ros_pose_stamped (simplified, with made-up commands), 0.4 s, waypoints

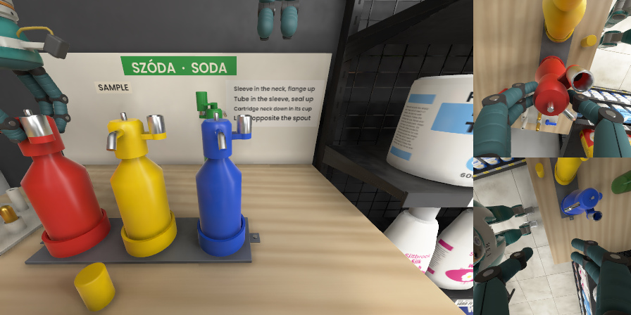R 366 -36 367, -1 1 -100, 98 -18 -1, 59, tips 0 -39 145, 12 38 147, -12 37 147. L 478 326 244, 0 0 -100, -99 -12 0, 41, tips 0 29 144, 12 -29 146, -12 -29 146. Base. Camera 200 -1 302, 93 -1 -37, -1 -100 0
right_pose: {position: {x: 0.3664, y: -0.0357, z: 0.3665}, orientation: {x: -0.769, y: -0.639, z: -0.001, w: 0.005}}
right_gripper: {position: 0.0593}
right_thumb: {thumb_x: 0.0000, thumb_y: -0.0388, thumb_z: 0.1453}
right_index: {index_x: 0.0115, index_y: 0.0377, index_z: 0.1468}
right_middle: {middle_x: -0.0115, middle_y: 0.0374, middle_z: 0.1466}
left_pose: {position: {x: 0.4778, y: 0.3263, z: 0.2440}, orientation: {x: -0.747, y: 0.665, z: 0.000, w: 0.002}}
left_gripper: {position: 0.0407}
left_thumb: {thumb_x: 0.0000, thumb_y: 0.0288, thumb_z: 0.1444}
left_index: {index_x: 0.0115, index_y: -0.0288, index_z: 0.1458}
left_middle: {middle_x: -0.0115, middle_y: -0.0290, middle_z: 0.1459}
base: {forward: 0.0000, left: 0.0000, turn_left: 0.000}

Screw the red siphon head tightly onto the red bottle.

right_pose: {position: {x: 0.3668, y: -0.0356, z: 0.3659}, orientation: {x: -0.769, y: -0.639, z: -0.001, w: 0.006}}
right_gripper: {position: 0.0597}
right_thumb: {thumb_x: 0.0000, thumb_y: -0.0388, thumb_z: 0.1454}
right_index: {index_x: 0.0115, index_y: 0.0373, index_z: 0.1466}
right_middle: {middle_x: -0.0115, middle_y: 0.0378, middle_z: 0.1466}
left_pose: {position: {x: 0.4767, y: 0.3264, z: 0.2454}, orientation: {x: -0.746, y: 0.666, z: 0.003, w: 0.001}}
left_gripper: {position: 0.0424}
left_thumb: {thumb_x: 0.0000, thumb_y: 0.0299, thumb_z: 0.1445}
left_index: {index_x: 0.0115, index_y: -0.0299, index_z: 0.1459}
left_middle: {middle_x: -0.0115, middle_y: -0.0302, middle_z: 0.1460}
base: {forward: -0.0001, left: -0.0001, turn_left: 0.000}
